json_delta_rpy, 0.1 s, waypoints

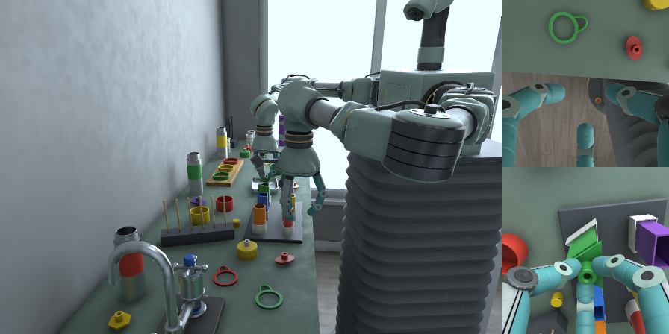R 458 -211 133, 0 -1 -100, -70 72 -1, 12, tips 0 -13 146, 14 7 146, -12 7 146. L 418 250 211, 0 0 -100, 42 -91 0, 46, tips 0 31 146, 27 -16 146, -27 -16 146. Base. Camera 540 962 546, -3 -95 -31, -100 3 -2

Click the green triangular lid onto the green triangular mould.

{"right": {"position": {"x": 0.1, "y": 0.2, "z": -1.1}, "grip": 0.00, "thumb": {"thumb_x": 0.0, "thumb_y": 7.1, "thumb_z": -3.2}, "index": {"index_x": -9.2, "index_y": -5.0, "index_z": -4.2}, "middle": {"middle_x": 8.9, "middle_y": -4.3, "middle_z": -4.8}}, "left": {"position": {"x": 0.0, "y": 0.1, "z": 0.0}, "rotation": {"roll": 0.2, "pitch": 0.1, "yaw": -0.4}, "grip": 0.32, "thumb": {"thumb_x": 0.0, "thumb_y": -0.6, "thumb_z": -0.1}, "index": {"index_x": 0.1, "index_y": -0.1, "index_z": 0.0}, "middle": {"middle_x": 0.0, "middle_y": -0.1, "middle_z": -0.1}}, "base": {"forward": 0.1, "left": -0.1, "turn_left": 0.0}}
